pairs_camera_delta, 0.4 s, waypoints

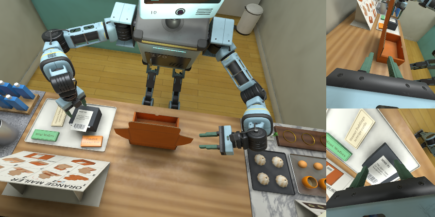R -420 5 861, -15 50 85, 58 -65 48, 74. L 168 140 754, -91 11 40, 11 -87 48, 40. Base. Camera 898, 8 -50 -86

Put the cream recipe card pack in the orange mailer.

R: position x=-66 y=-10 z=+2 rotation rx=-2.2 ry=+15.0 rz=+23.0 | L: position x=+0 y=+0 z=+0 rotation rx=-0.5 ry=-0.2 rz=-0.3 | base forward=+0 left=+0 turn_left=+0.0
